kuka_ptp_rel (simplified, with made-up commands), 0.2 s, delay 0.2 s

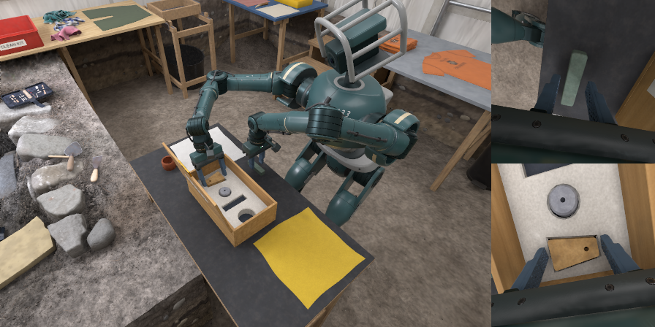R joints 89 46 -89 93 103 -76 -44, 500 -160 63, 0 34 -94, 100 -1 0, 78. L joints 118 -17 -115 93 -60 58 5, 310 -141 36, 0 -1 -100, 100 0 0, 38. Torso joints 267. Base. Camera 837 462 837, -43 -56 -71, -79 62 0

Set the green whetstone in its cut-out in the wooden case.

R: PTP_REL {A1 4.06, A2 -0.27, A3 0.60, A4 -3.76, A5 1.15, A6 -6.23, A7 -2.03}
L: PTP_REL {A1 -0.45, A2 -0.06, A3 -0.01, A4 -0.30, A5 -0.33, A6 0.17, A7 -0.01}
L: GRIP(15.4)
